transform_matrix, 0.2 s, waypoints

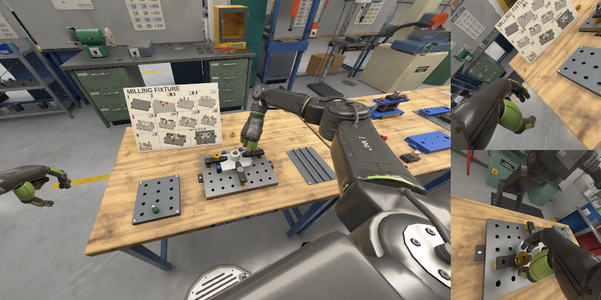R 481 -323 93, 0 0 -100, -71 71 0, 34, tips 15 22 125, 24 71 125, 6 72 125, -10 40 66, -21 39 60. L 489 333 161, -1 0 -100, -90 43 1, 39, tips 15 -20 124, 24 -74 125, 6 -74 125, -10 -40 66, -21 -39 59. Base. Head -23 46. Camera 98 -31 572, 64 -27 -72, -39 -92 0
right matrix: -0.705 -0.709 -0.003 0.481 -0.709 0.705 -0.002 -0.323 0.003 0.001 -1.000 0.093; gripper: 0.034; thumb: 0.015 0.022 0.125; index: 0.024 0.071 0.125; middle: 0.006 0.072 0.125; ring: -0.010 0.040 0.066; little: -0.021 0.039 0.060
left matrix: -0.426 -0.905 -0.009 0.489 -0.905 0.426 -0.001 0.333 0.005 0.007 -1.000 0.161; gripper: 0.039; thumb: 0.015 -0.020 0.124; index: 0.024 -0.074 0.125; middle: 0.006 -0.074 0.125; ring: -0.010 -0.040 0.066; little: -0.021 -0.039 0.059
base: 0.000 0.000 0.000
head: -0.401 0.804

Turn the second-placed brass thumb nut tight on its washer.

right matrix: -0.735 -0.678 0.004 0.481 -0.678 0.735 -0.005 -0.323 0.001 -0.007 -1.000 0.093; gripper: 0.025; thumb: 0.015 0.028 0.125; index: 0.023 0.067 0.125; middle: 0.006 0.068 0.125
left matrix: -0.426 -0.905 -0.009 0.490 -0.905 0.426 -0.001 0.333 0.005 0.008 -1.000 0.161; middle: 0.006 -0.075 0.125
